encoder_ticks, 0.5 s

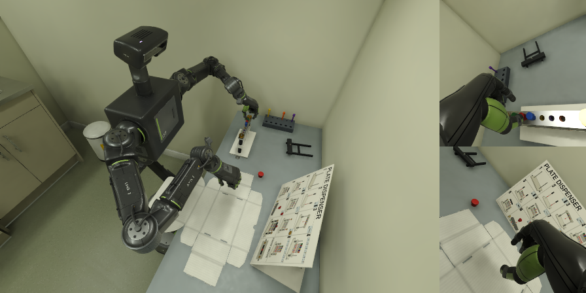R joints 77 48 -79 132 51 -80 64, 414 -105 172, 0 0 -100, 94 33 0, 28, tips 15 17 124, 15 76 125, 6 43 74, -10 40 66, -21 39 59. L joints 51 82 -50 136 50 -86 77, 396 347 184, 2 1 -100, -90 -43 -2, 16, tips 15 -25 125, 15 -68 126, 6 -43 69, -10 -41 62, -22 -40 56. Torso joints 425. Base. Camera 524 -580 897, -22 66 -72, 95 32 1
2921,2590,1151,3545,2631,1138,2778,28,15,17,124,15,76,125,6,43,74,-10,40,66,-21,39,59,2623,2978,1483,3592,2616,1071,2925,16,15,-25,125,15,-68,126,6,-43,69,-10,-41,62,-22,-40,56,425,0,0,2048

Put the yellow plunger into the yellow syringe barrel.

2921,2590,1151,3546,2631,1138,2778,27,15,16,124,15,77,125,6,43,74,-10,40,66,-21,39,59,2626,2934,1492,3407,2583,1010,2980,14,15,-26,125,15,-68,126,6,-43,73,-10,-41,65,-22,-40,58,425,0,0,2048
